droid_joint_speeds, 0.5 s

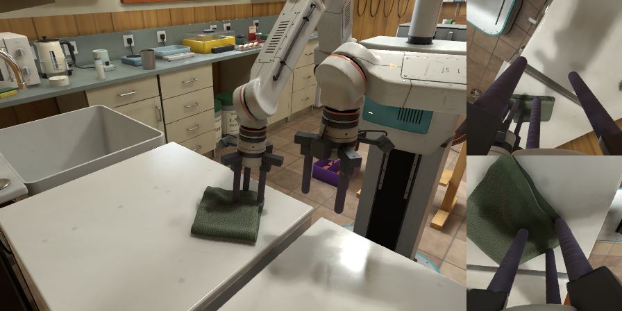R joints 148 -12 2 105 23 -44 54, 603 -165 28, 8 -2 -100, -67 -74 -4, 54. L joints 106 29 86 97 -40 -112 64, 580 41 115, 0 0 -100, 64 77 0, 81. Torso joints 643. Camera 1100 282 488, -63 -63 -46, -70 72 -2

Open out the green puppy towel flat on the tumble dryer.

[-0.02, 0.02, 0.00, -0.03, 0.00, -0.01, -0.01, 0.70, 0.00, 0.00, 0.00, 0.00, 0.00, 0.00, 0.00, 0.30, 0.000]
